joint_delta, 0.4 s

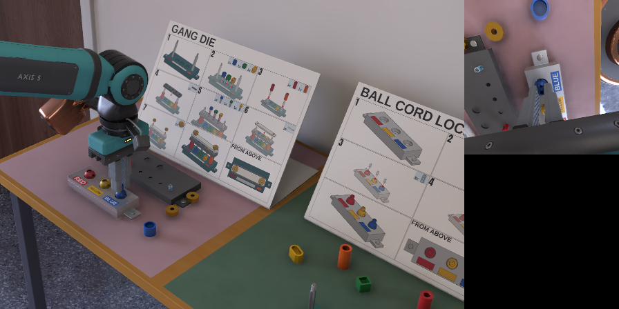R joints 22 -8 120 0 71 -96, 502 -176 52, -4 1 -100, -96 27 4, 9. Camera -413 -825 837, 77 35 -54, 43 -90 3

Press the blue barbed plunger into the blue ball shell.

R499503519498466502491
